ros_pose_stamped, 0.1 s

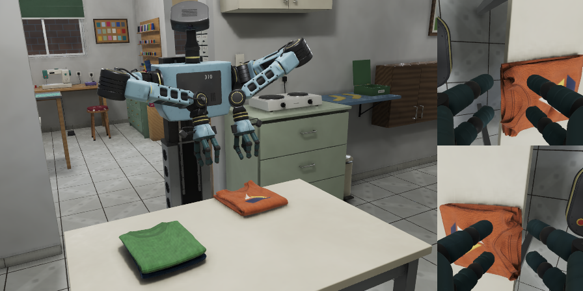R 358 -76 137, 35 3 -94, -93 -9 -35, 32, tips 19 -24 131, 19 24 131, -19 24 131, -19 -25 131. L 340 100 128, 34 3 -94, 94 8 34, 31, tips 19 24 131, 19 -24 131, -19 -25 131, -19 25 131. Base. Camera 1503 -558 548, -87 40 -27, 42 90 -4
right_pose: {position: {x: 0.3578, y: -0.0757, z: 0.1366}, orientation: {x: -0.727, y: 0.664, z: -0.120, w: 0.128}}
right_gripper: {position: 0.0321}
right_thumb: {thumb_x: 0.0185, thumb_y: -0.0242, thumb_z: 0.1311}
right_index: {index_x: 0.0186, index_y: 0.0241, index_z: 0.1313}
right_middle: {middle_x: -0.0186, middle_y: 0.0244, middle_z: 0.1311}
right_ring: {ring_x: -0.0186, ring_y: -0.0246, ring_z: 0.1309}
left_pose: {position: {x: 0.3397, y: 0.0995, z: 0.1281}, orientation: {x: 0.666, y: 0.726, z: 0.128, w: 0.119}}
left_gripper: {position: 0.0314}
left_thumb: {thumb_x: 0.0185, thumb_y: 0.0237, thumb_z: 0.1311}
left_index: {index_x: 0.0186, index_y: -0.0239, index_z: 0.1313}
left_middle: {middle_x: -0.0186, middle_y: -0.0245, middle_z: 0.1310}
left_ring: {ring_x: -0.0186, ring_y: 0.0246, ring_z: 0.1311}
base: {forward: 0.0000, left: 0.0000, turn_left: 0.000}

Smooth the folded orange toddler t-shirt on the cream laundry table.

right_pose: {position: {x: 0.3611, y: -0.0754, z: 0.1370}, orientation: {x: -0.727, y: 0.664, z: -0.119, w: 0.127}}
right_gripper: {position: 0.0322}
right_thumb: {thumb_x: 0.0185, thumb_y: -0.0243, thumb_z: 0.1311}
right_index: {index_x: 0.0186, index_y: 0.0237, index_z: 0.1313}
right_middle: {middle_x: -0.0186, middle_y: 0.0247, middle_z: 0.1308}
right_ring: {ring_x: -0.0186, ring_y: -0.0249, ring_z: 0.1312}
left_pose: {position: {x: 0.3430, y: 0.0999, z: 0.1286}, orientation: {x: 0.666, y: 0.726, z: 0.126, w: 0.118}}
left_thumb: {thumb_x: 0.0185, thumb_y: 0.0232, thumb_z: 0.1310}
left_index: {index_x: 0.0186, index_y: -0.0240, index_z: 0.1312}
left_middle: {middle_x: -0.0186, middle_y: -0.0246, middle_z: 0.1312}
left_ring: {ring_x: -0.0186, ring_y: 0.0246, ring_z: 0.1312}
